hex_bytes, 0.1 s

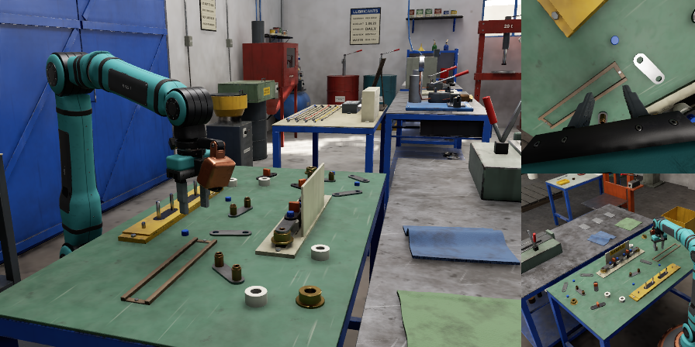R -157 326 1046, 0 100 1, 66 0 75, 52. Base. Camera 429, 0 24 97, 100 2 0

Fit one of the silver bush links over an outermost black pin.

6EF7B18348047F887C87E800800800
